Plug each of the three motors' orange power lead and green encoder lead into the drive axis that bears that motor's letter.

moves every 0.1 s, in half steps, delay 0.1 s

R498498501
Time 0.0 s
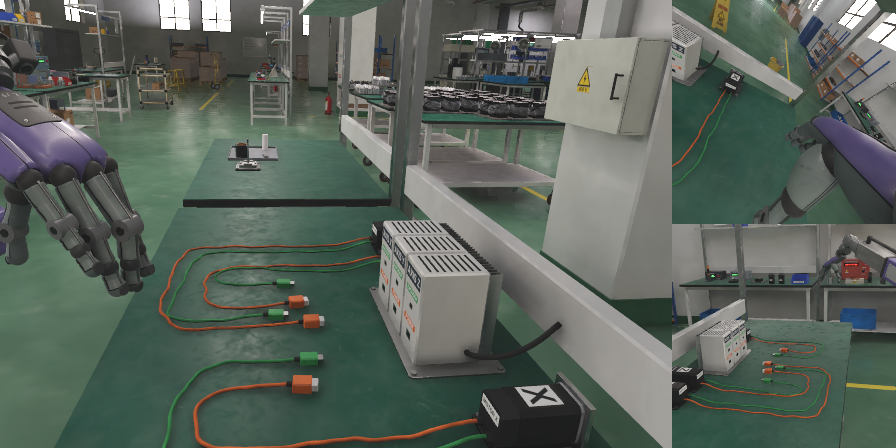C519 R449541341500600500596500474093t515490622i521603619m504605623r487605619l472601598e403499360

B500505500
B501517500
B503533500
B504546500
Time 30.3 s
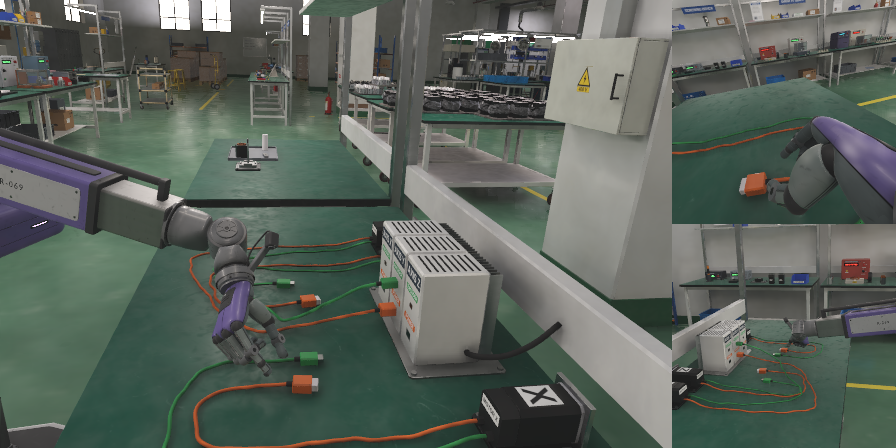C519 R480614414565571472460500408017t515523622i515572623m506537587r492531578l482532571e433576459

R532530501500506500500
R525532501
R515530500
R506520498
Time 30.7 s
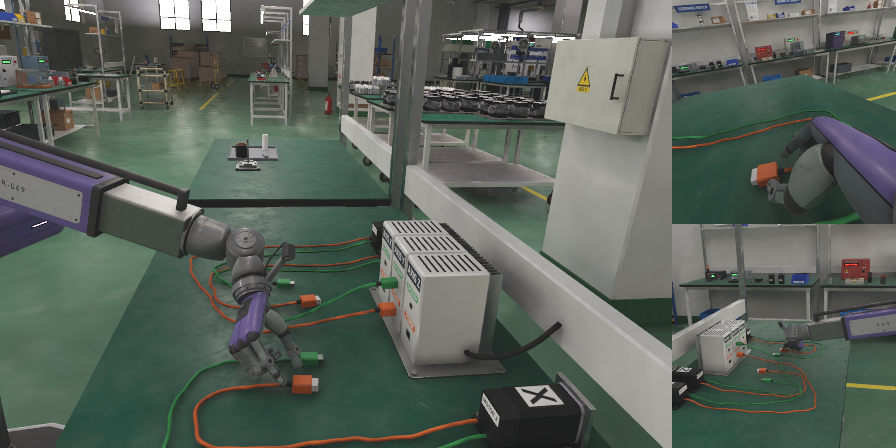C519 R486619415564571469457500410017t515523622i515572623m506537587r492531578l482532571e439580460

R502510499
hold
hold
R498498499t500501500
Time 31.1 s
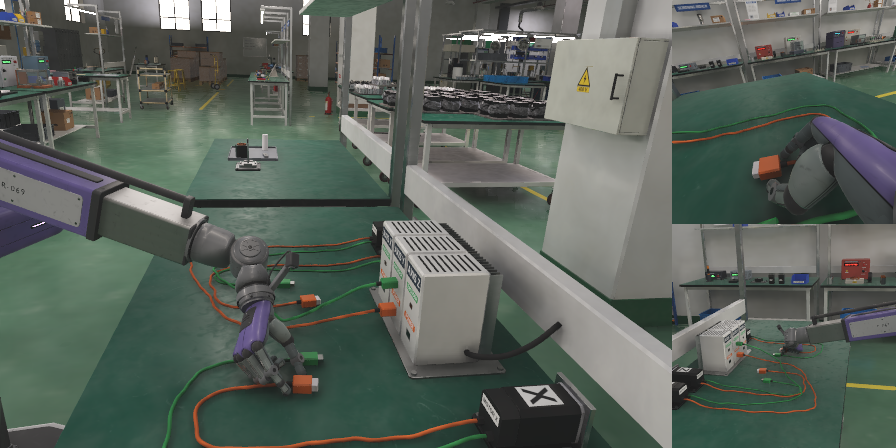C519 R487622415564571470457500410017t515523622i515572623m506537587r492531578l482532571e440583460

Rt500505500i500497500
hold
Ri500497500
Rt500503500i500496500
Rt500503501
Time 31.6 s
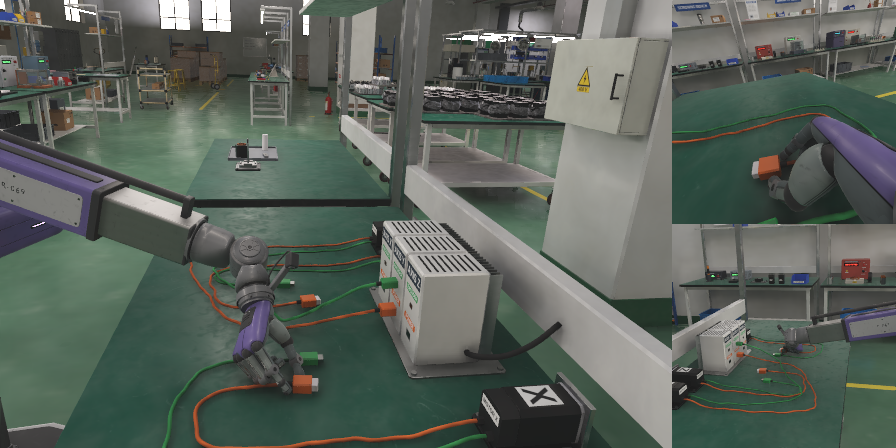C519 R486622415564571470457500410010t515527622i515569623m506537587r492531578l482532571e440583460

Ri500496500
Rt500504500i501495499
Rt500505499i501495499
Rt499506500i500498500
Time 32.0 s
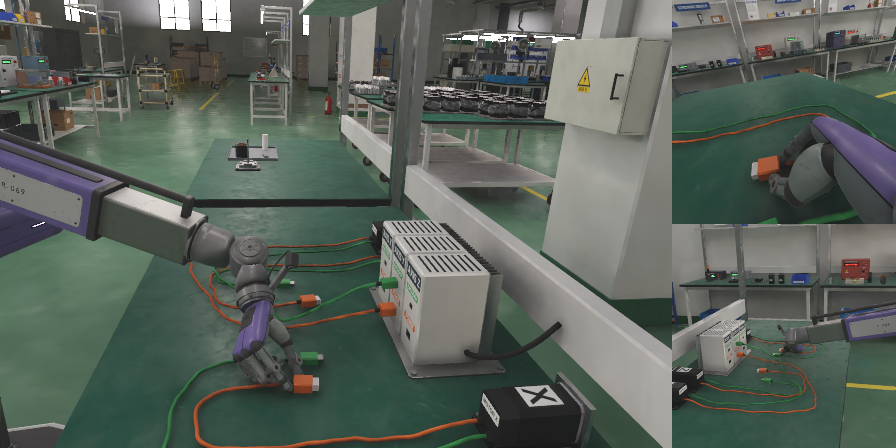C519 R486622415564571470457500410005t515530622i516564622m506537587r492531578l482532571e440582460

Rt500503499i500502500l501500500
Rt500506497i500496499m500499498r500500497l501500498
Ri501494499m500498496r500499496l502499496
Rt500506498i501492498m500498496r500499496
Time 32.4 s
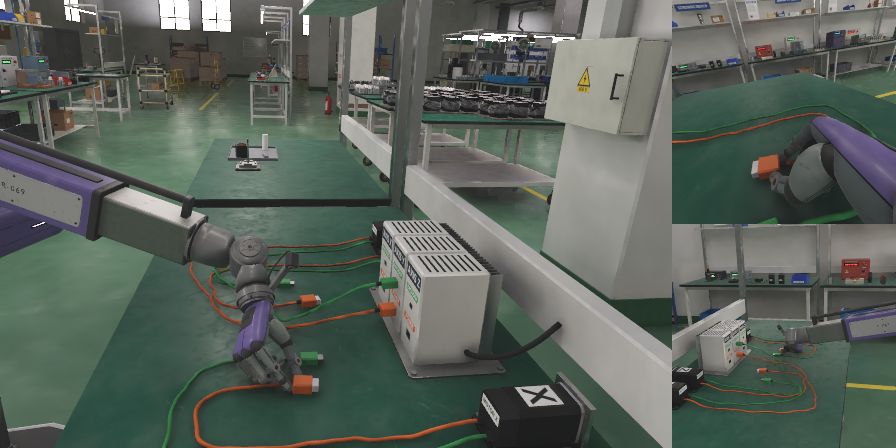C519 R486622415564571470457500410002t515533621i515565622m506536585r492531576l482532569e440582460

Rt501507498i501495499m500498496r500499496l501499496
Rm501498496r500499496l501499496
Rt500505499i500497500m501499496r500499496l501499496
Rt500504499i500498500m500499496r500499496l501500497
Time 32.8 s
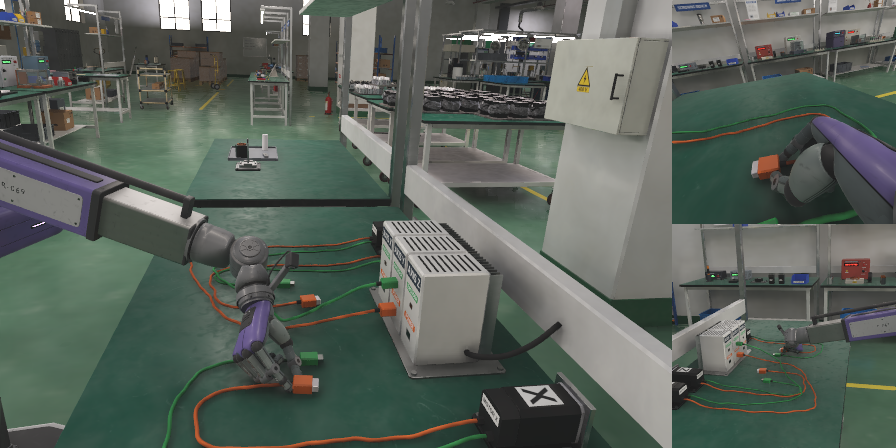C519 R486622415564571470457500410000t515534621i516565622m507533580r492529572l483531563e440583460

hold
Ri500496499r500500498l500501500
R500486500t500505499l500500501
R498466501
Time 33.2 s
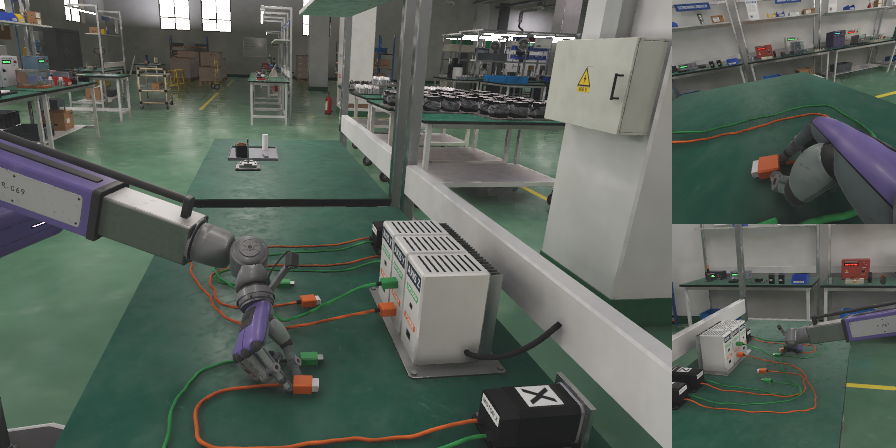C519 R487621415564571470457500410000t515534621i515565622m506533578r492529570l483531562e440582460

R498444515
R498428542500498500500
R501434573500496500500
R503458597500494500500i501495500
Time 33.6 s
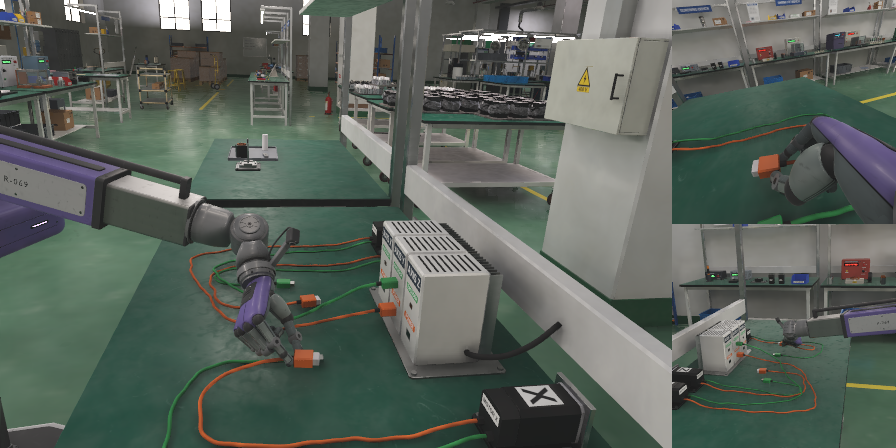C519 R487609422564571470458500409000t515534622i515565622m506533578r492529570l483531562e439572466

R504482610500494500500t501506498i501494499m500500499
R504492616500494500500t501507498i501492499m500500498r499500497l501500500
R504494616502492499500t501508497i501491498m500500497l501500498
R504494616502492499500t500509497i501491498m500499496r500500496l501500497
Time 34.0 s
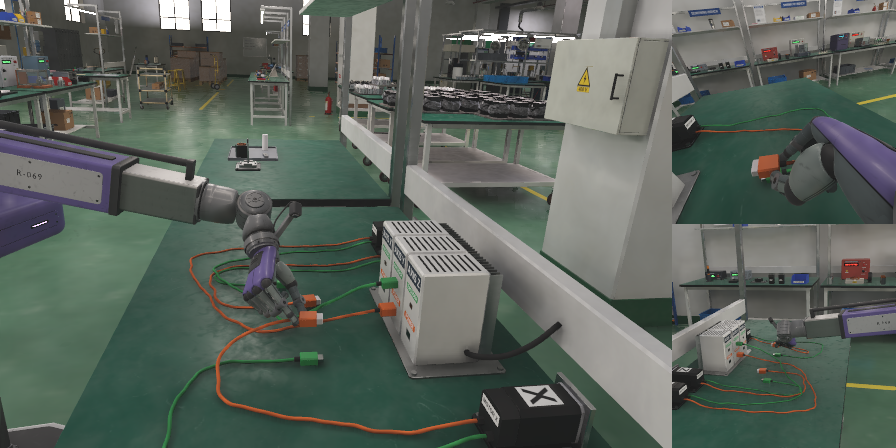C519 R487607442565571472461499408000t516534622i515565623m506533576r492529569l483531562e438570479

R504492614500492500500t501510497i502490498m500499496r500500496
R504492616501494502500m500500496r500500496l501500498
R510496614501492502500
R521502609502492501500i501490498r500500497
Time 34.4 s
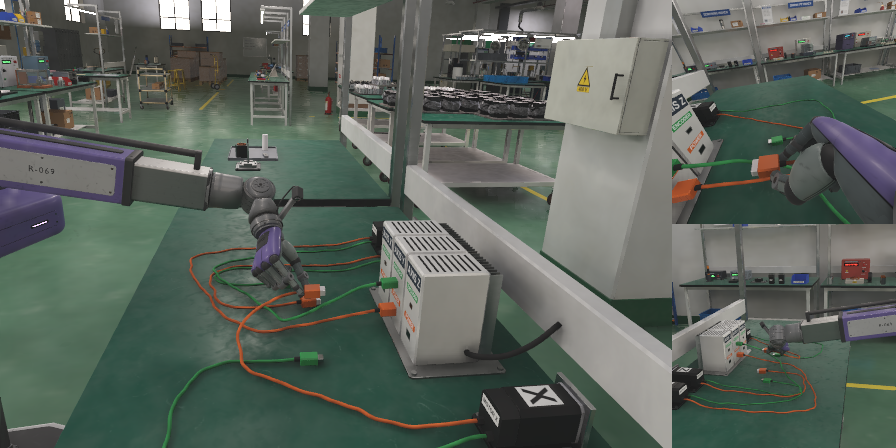C519 R488606466566571476466499406000t516535622i516565623m507533572r492529565l483531558e437569498

R544512589502492499500
R571522562502492499500
R588530536500492500500
R585528518501494502500
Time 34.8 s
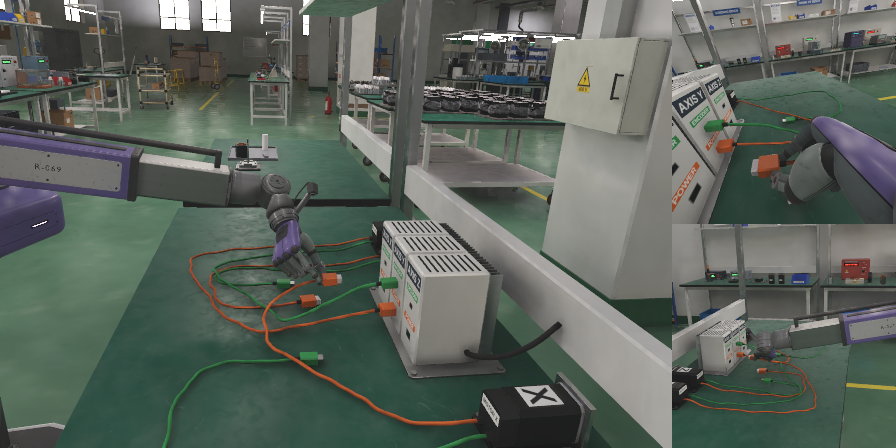C519 R499609482567571480471500404000t516535622i516565623m507533571r492529564l483530557e444571513

R567522509
R547512504502498499500
R534506502
R530502501
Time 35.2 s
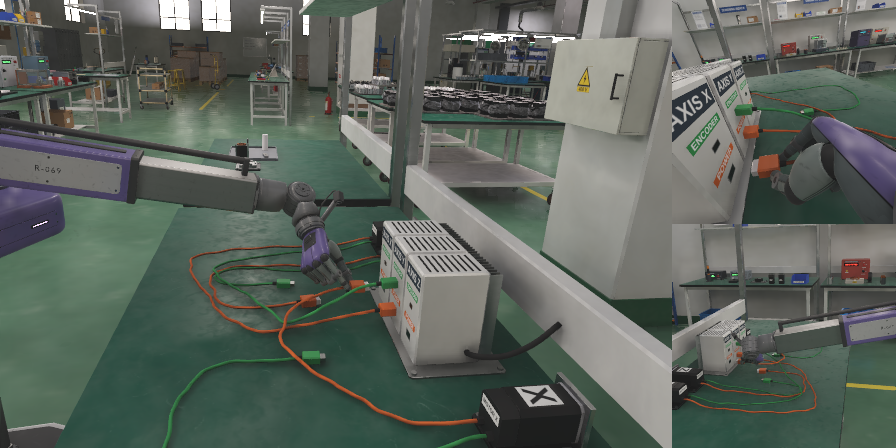C519 R511613485567572481473500404000t516535622i516565623m507533571r492529564l483530557e458575515

R523502501
hold
R502498499
hold
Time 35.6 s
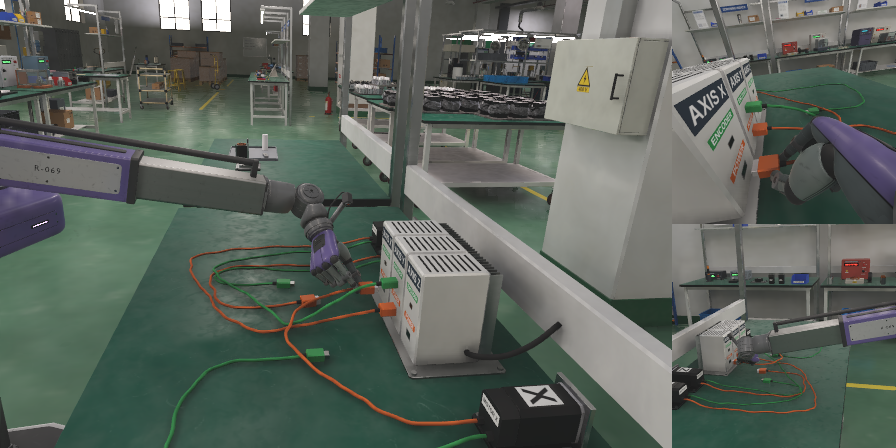C519 R516614485567572481473500404000t516535622i516565623m507533571r492529564l483530557e463576516

hold
hold
hold
R502498501498500499500
R507498502496500499500
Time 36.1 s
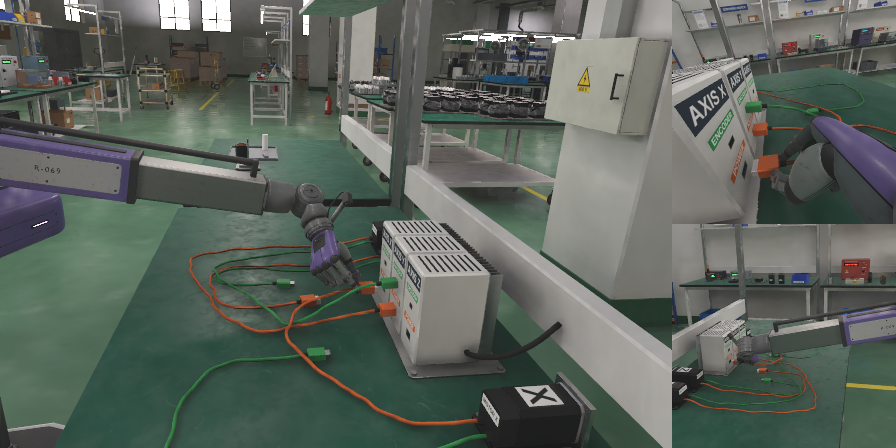C519 R516614485567572481473500404000t516535622i516565623m507533571r492529564l483530557e463576516

R509498501
R508498500
R508496500
R508496500500502500500
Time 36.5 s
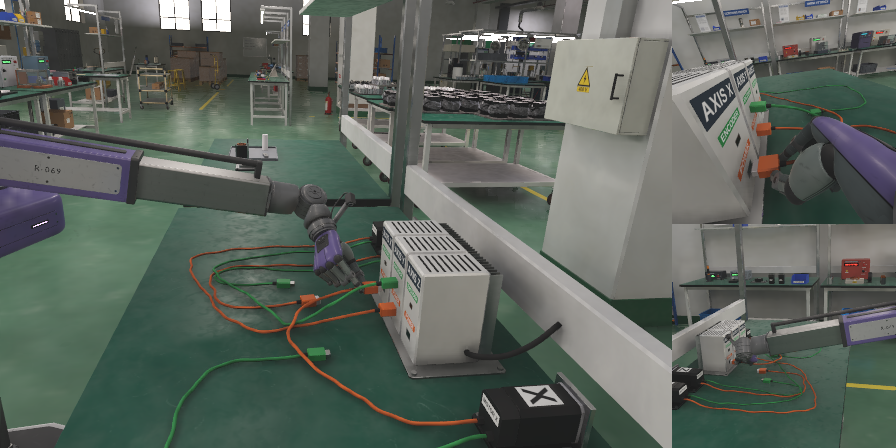C519 R518614485567571480473498404000t516535622i516565623m507533571r492529564l483530557e465577517

R508496500500506500500
R509498501500510500500
R509496503501510502500
R512498505
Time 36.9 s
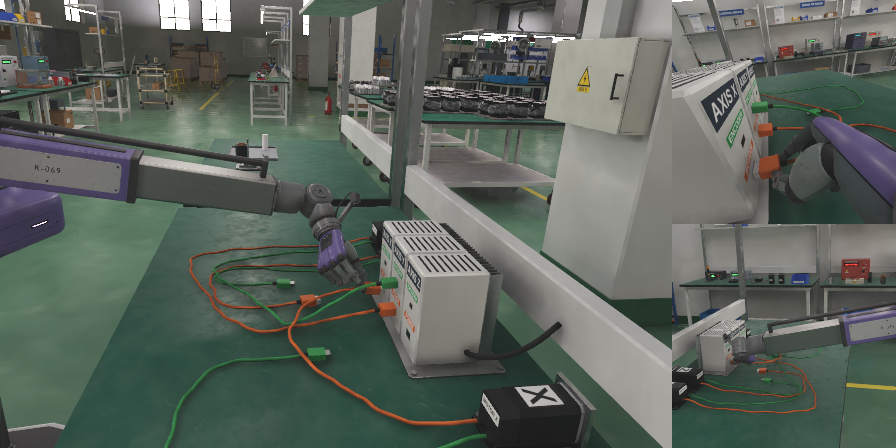C519 R519614486566572477469498405000t514536621i515566623m507533571r492529564l483530557e468577518

R511498503500504500500
R509500503
R509500501500500500500
hold
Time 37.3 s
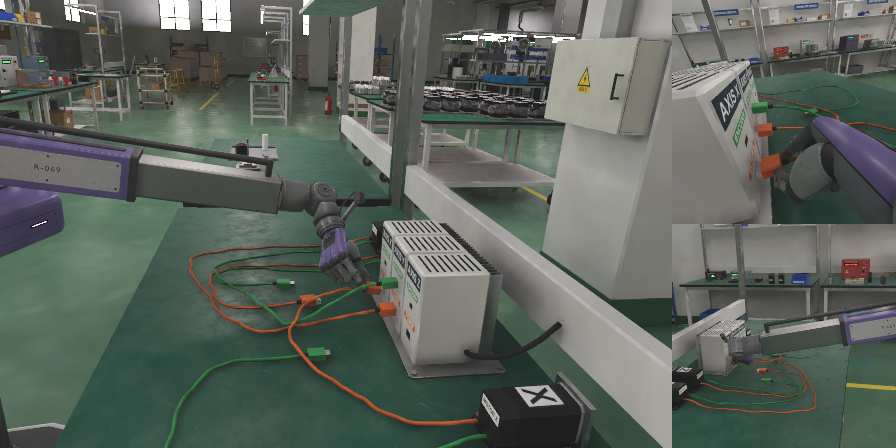C519 R520614486564572474466497406000t513539620i515568623m507533571r492529564l483530557e471576519

hold
hold
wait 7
R501500498499494498500
R494500494501490498500
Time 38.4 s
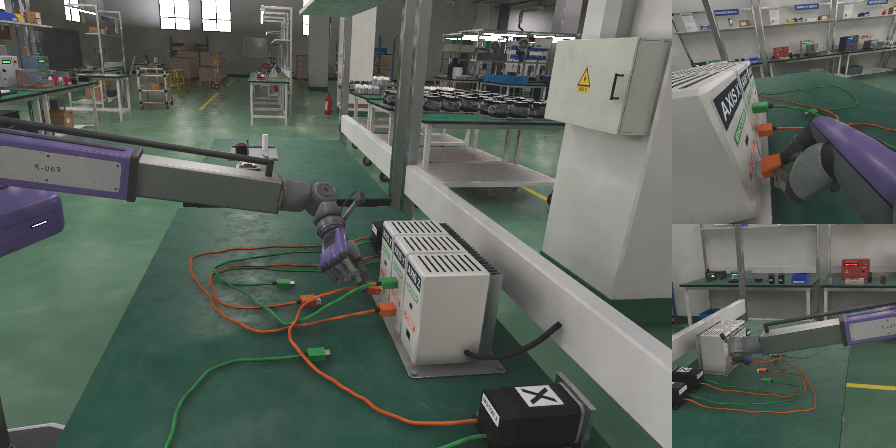C519 R520614486564572475466497406000t514539620i515568623m507533571r492529564l483530557e470576519

R488502493501488498500
R484500495501490498500
R484498495499494498500
R484496496
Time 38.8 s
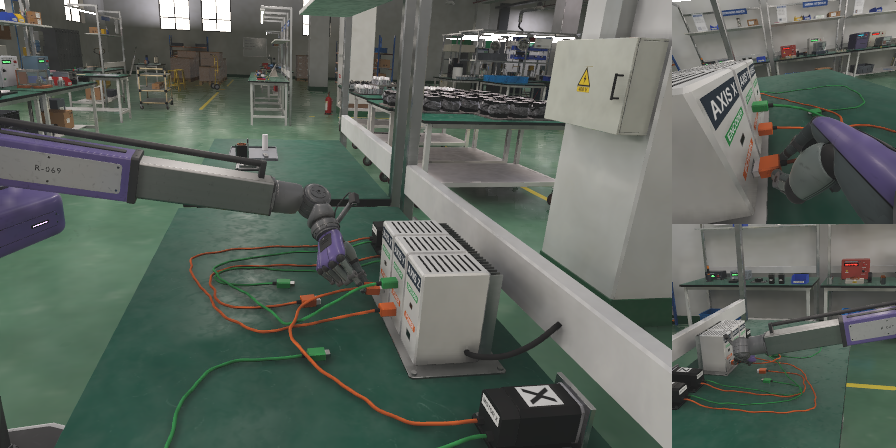C519 R518614486567572479472498404000t515536621i515566623m507533571r492529564l483530557e465577517

R489498497
Rt501507497i501490498m500500499
Rt500503499i500494499m500500501
Rt500502499i500495499m500500503r499501501l501500503
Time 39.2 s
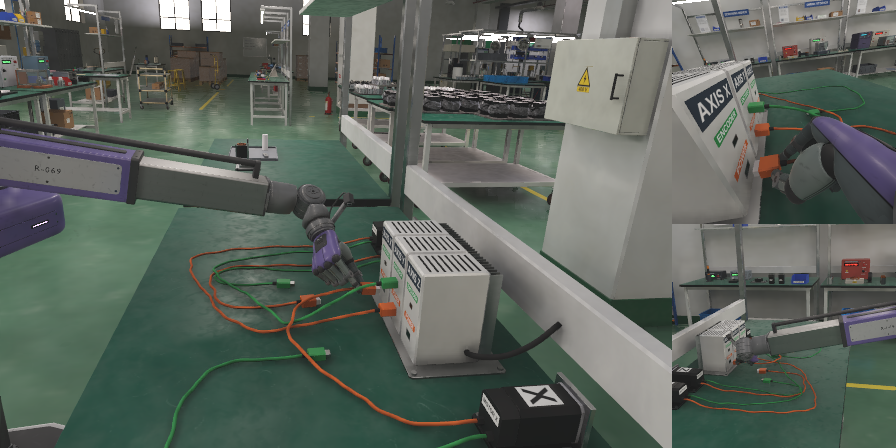C519 R517614485567571479473498404000t515536621i515565623m507533570r492529564l483530557e464577517

Rm500500505r499501502l501501504
Rm500500505r499501503l500501505
hold
R498496501499500496500
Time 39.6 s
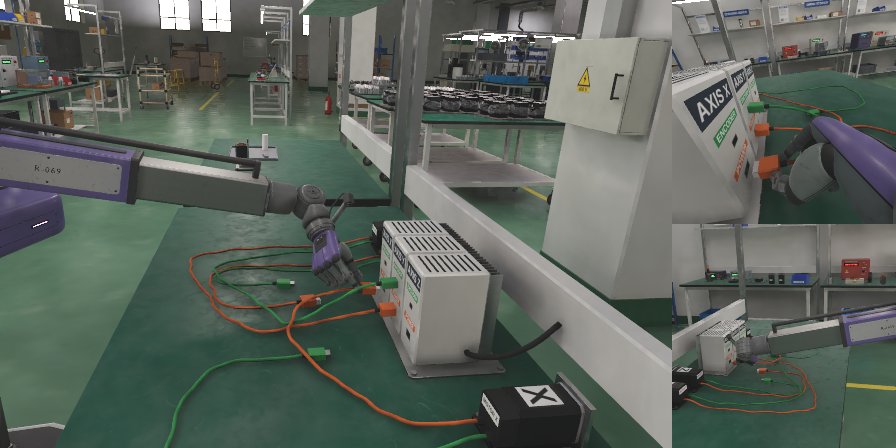C519 R517614485567571479473498404000t515534622i515565622m507533576r492530568l483531561e464577517

R501496502496500489500
R502498501496500487500
R504498501497500490500m500501501r500499500l501500502
R506498500
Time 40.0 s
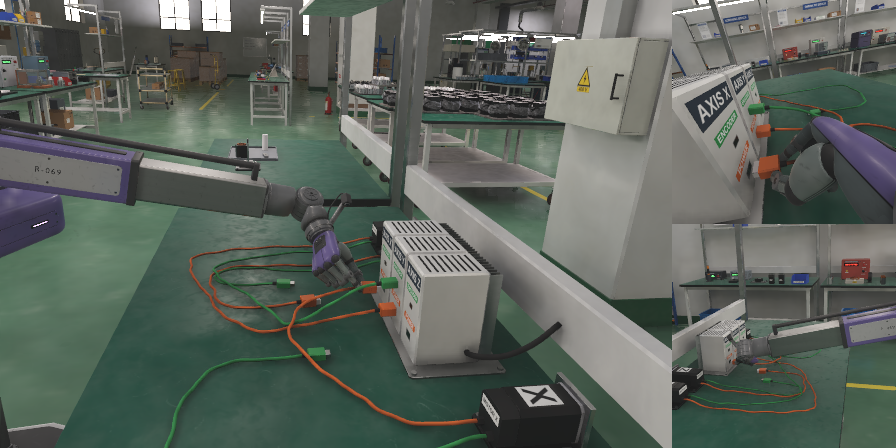C519 R517614486571567478473498404000t515534622i515565622m507533576r492530569l482531561e463578517

R508496500
R508496500500504500500
R509496501500508500500
R509498503500510500500
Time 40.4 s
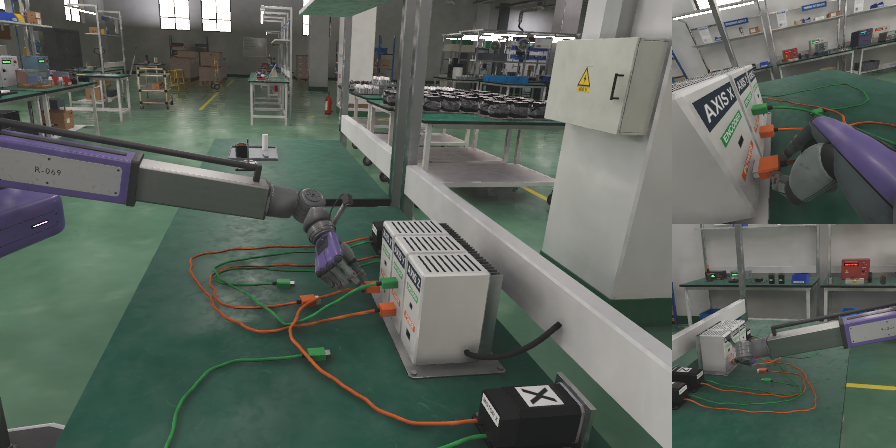C519 R519614486572566477472497404000t515534622i515565622m507534577r492529570l482531562e464579518

R509498503500508500500t501504499r500500499
R509498503t502505499i501493499r500500498l501500500
R509498503t502505499i501490499m500499498r500500497l501500499
R507500504t502505498i502488498m500499496r500500496l501500498
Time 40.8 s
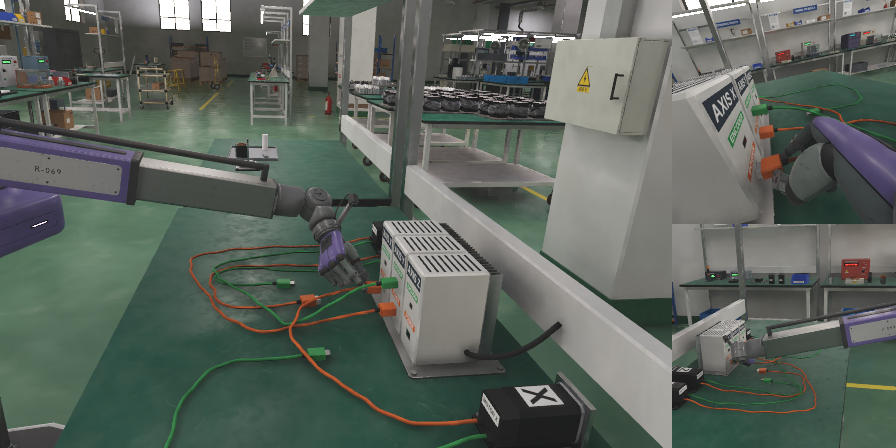C519 R520614486570566473467497406000t514537621i515568623m507534578r492529570l483531562e468579520

Rt502505498i502486498m500499496r500500496l501500497
Rt502506498i502485498m500499496r500500496
Rm500499496r500500496l501500498
hold
Rm500500498r500500497
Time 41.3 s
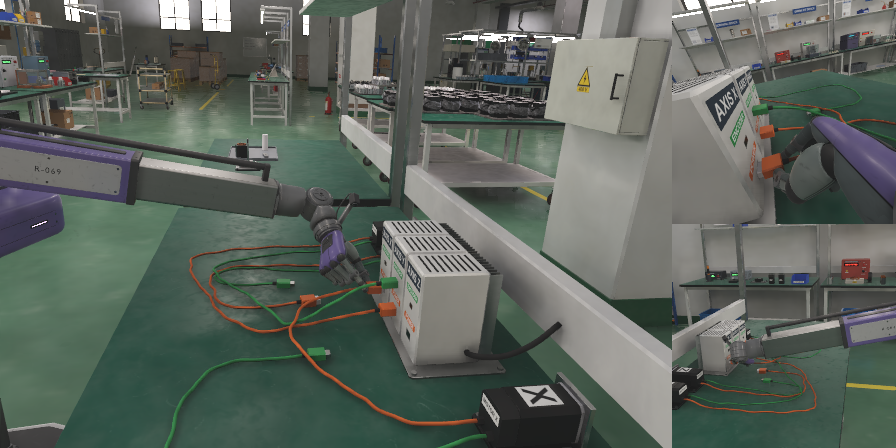C519 R520614486570566473466497406000t514539620i515569623m507532571r492529565l483531557e469579520

R506500505493500498500l501500500
R504498507491502499500
R506498506504502499500
R507496504516500499500
R507498502513496500500
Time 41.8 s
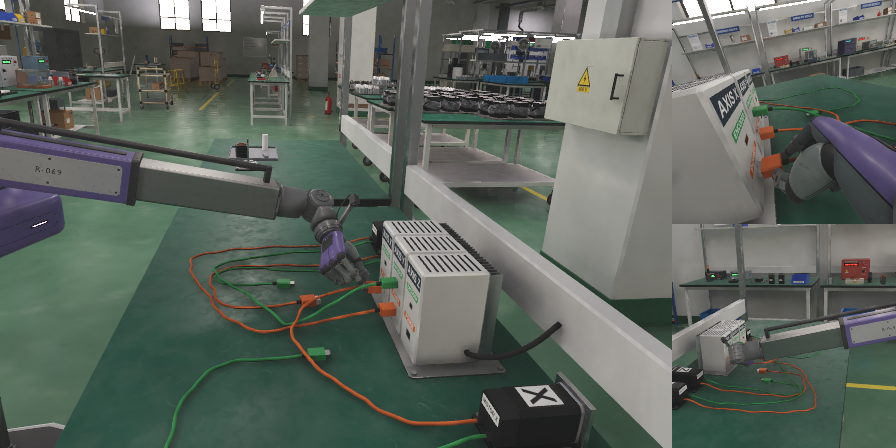C519 R520614487570565470465495407000t515538621i515568623m507532570r492529564l483531557e469580522

R507500502498494501500
hold
hold
hold
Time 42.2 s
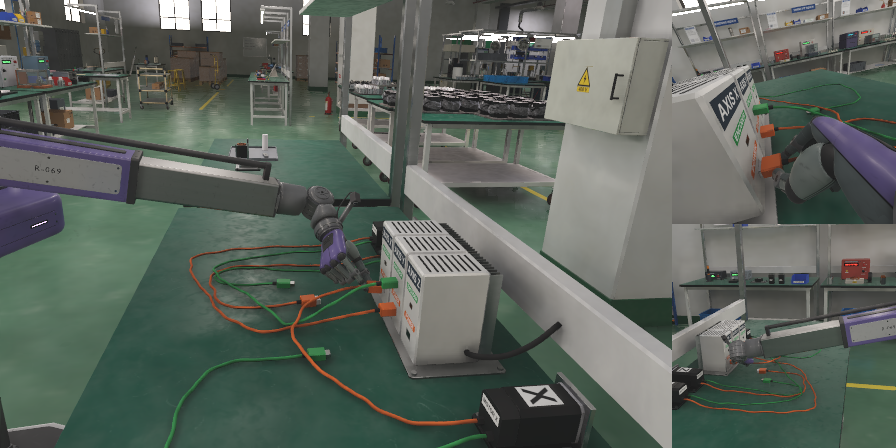C519 R521613487570566473466498406000t514538621i515568623m507532570r492529564l483531557e469579521

R511502503499494498500
R515504502499490498500
R520506504
R524504509
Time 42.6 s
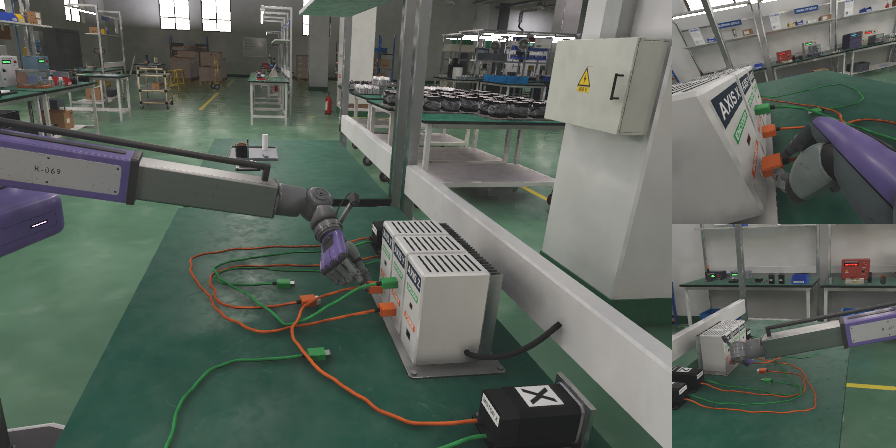C519 R521614487571566474468497405000t514540620i515570623m507532570r492529564l483531557e469580520

R524504511
R522504510
R520502511
R522504510
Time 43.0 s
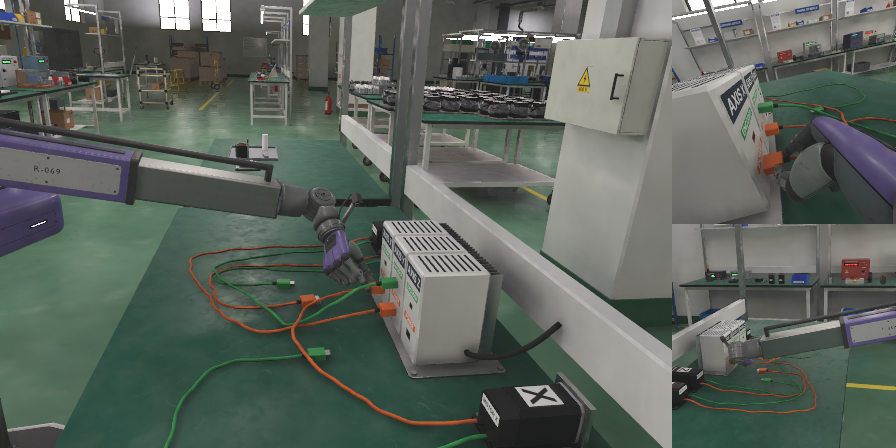C519 R523614488571566474468497405000t515542619i514573623m507532570r492529564l483531557e470580521

hold
R519504507
R512502507
R506500505
R502500499
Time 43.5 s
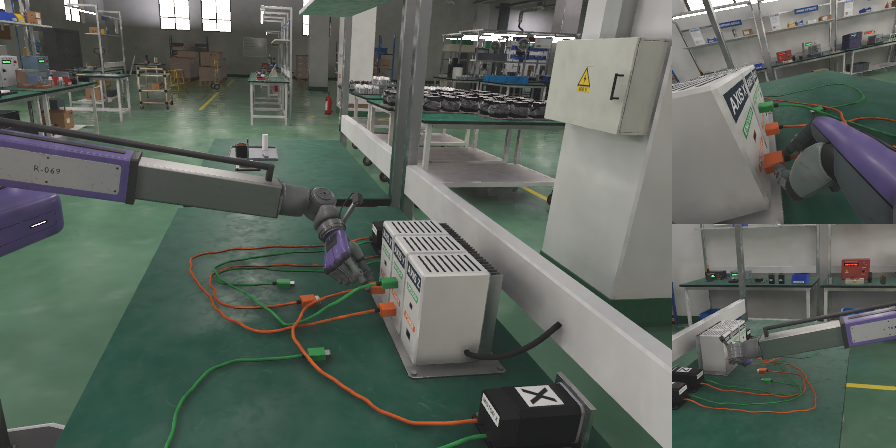C519 R523614488571566474468497405000t515543619i514575623m507532570r492529564l483531557e470580522

R498502492
R495502489
R493500490
R491500492
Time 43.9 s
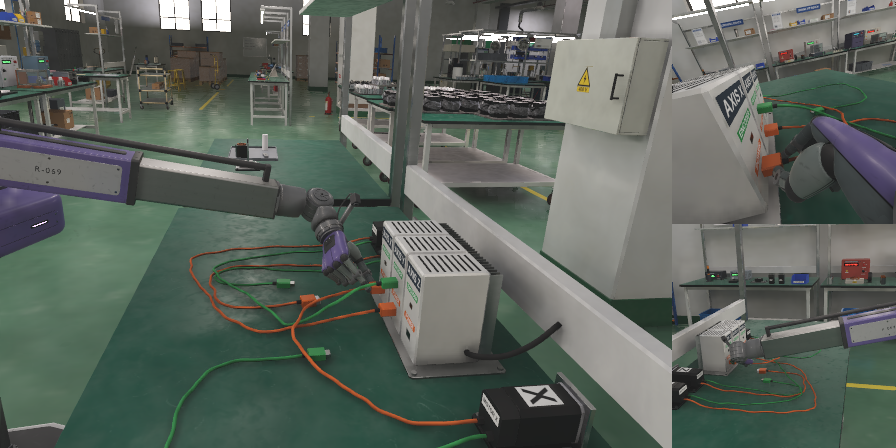C519 R522614487571566475469497405000t516539620i515568623m507532570r492529564l483531557e468579520

hold
R493500496
hold
hold
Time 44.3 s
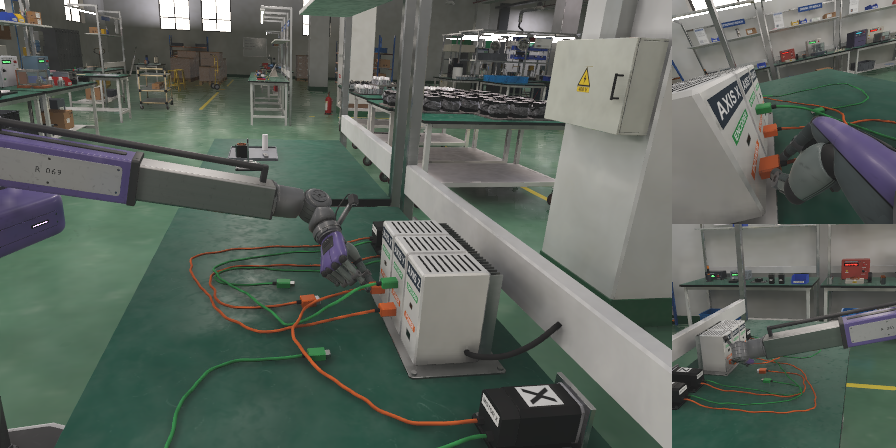C519 R521614486572565476470497405000t517536621i516565623m507532570r492529564l483531557e467579519

hold
Rt499509497i501489498
Rt499505498i501492499m500500503r499500502l500500502
Rt499498500i500498500m500502507r499501507l500500505
Rt498494500i499502500m499503514r499502512l500501511
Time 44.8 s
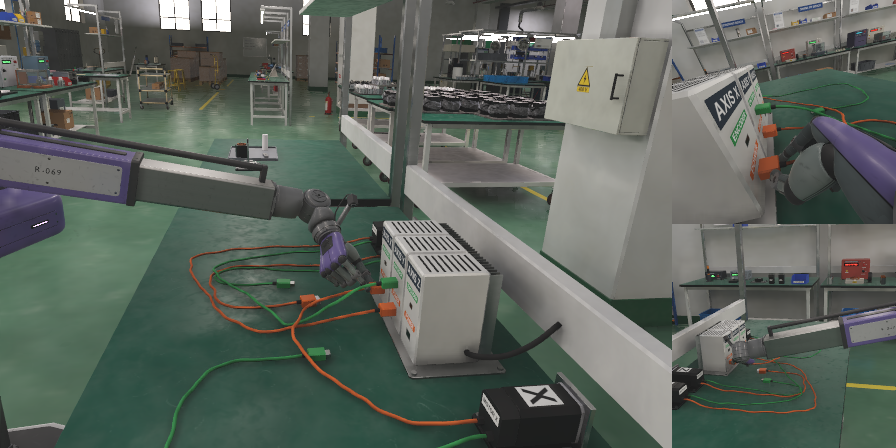C519 R521614486572565476470497405000t517534621i516564623m507533573r492529567l483531559e467580519

Rt498493500i499503500m500502509l500501508
Ri499503500m500503508r500502507
Rm500502505r500501503l500501502
Rl500501504
